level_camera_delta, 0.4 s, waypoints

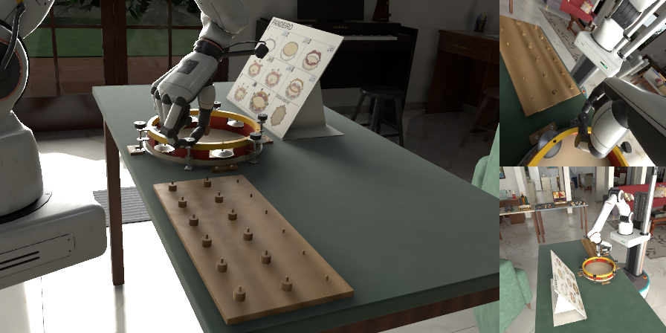R -109 371 996, 0 100 1, -59 0 -80, 11, tips 19 44 154, 25 88 156, 9 64 89, -15 61 79, -31 60 72. Base. Camera 426, 2 38 92, 100 -6 0

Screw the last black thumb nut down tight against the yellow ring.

R500500497499415500506t506496501i499505501m500498514r500497511l501497508
